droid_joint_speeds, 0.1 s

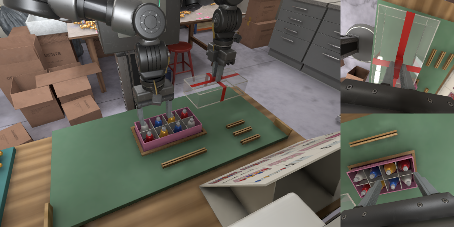R joints 107 10 -111 96 -70 15 -6, 521 -82 125, 0 0 -100, 3 -100 0, 80. L joints 117 31 -114 129 -68 12 99, 419 209 155, 0 0 -100, 100 4 0, 15. Torso joints 688. Base. Camera 963 -211 540, -70 29 -66, 38 93 0

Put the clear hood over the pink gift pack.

[0.18, 0.52, -0.08, 0.49, -0.02, -0.03, -0.07, 0.27, -0.01, -0.48, 0.15, -0.42, 0.03, 0.18, 0.12, 1.00, 0.002, 0.000, 0.000, 0.00]
